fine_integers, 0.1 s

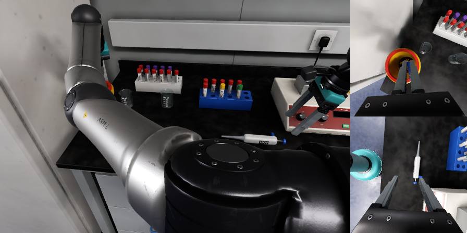R 421 -62 947, 13 32 -94, 99 0 13, 59. L 532 546 997, 37 24 -90, 50 -86 -2, 8. Camera -86 204 1347, 77 11 -63, 13 -99 -2
42123,-6205,94728,-20763,-21236,-4812,5873,53188,54580,99742,-28335,-7593,-6475,777

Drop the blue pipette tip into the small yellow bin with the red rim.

42127,-6219,94725,-20757,-21233,-4807,5873,53396,56540,99642,-27828,-8940,-6381,0
